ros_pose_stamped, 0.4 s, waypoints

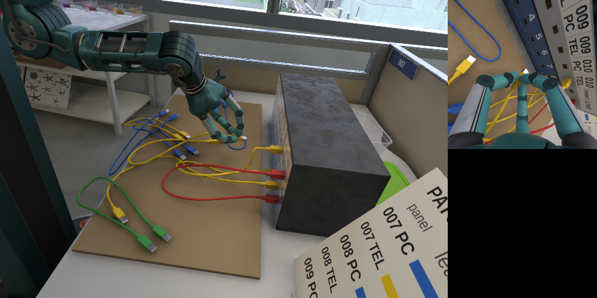R 487 47 91, 66 2 -75, 40 -86 32, 7, tips 0 -15 152, 5 3 151, -13 7 152. Base. Camera 474 -535 442, -2 82 -57, 100 7 7
pose: {position: {x: 0.4872, y: 0.0465, z: 0.0913}, orientation: {x: 0.901, y: 0.253, z: 0.343, w: 0.084}}
gripper: {position: 0.0071}
thumb: {thumb_x: 0.0000, thumb_y: -0.0153, thumb_z: 0.1518}
index: {index_x: 0.0046, index_y: 0.0026, index_z: 0.1507}
middle: {middle_x: -0.0129, middle_y: 0.0074, middle_z: 0.1517}
base: {forward: 0.0000, left: 0.0000, turn_left: 0.000}

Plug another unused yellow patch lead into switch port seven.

pose: {position: {x: 0.5406, y: 0.0068, z: 0.0706}, orientation: {x: 0.893, y: 0.219, z: 0.376, w: 0.113}}
gripper: {position: 0.0000}
thumb: {thumb_x: -0.0010, thumb_y: -0.0038, thumb_z: 0.1464}
index: {index_x: 0.0023, index_y: 0.0012, index_z: 0.1494}
middle: {middle_x: -0.0013, middle_y: -0.0041, middle_z: 0.1432}
base: {forward: 0.0001, left: 0.0000, turn_left: 0.000}
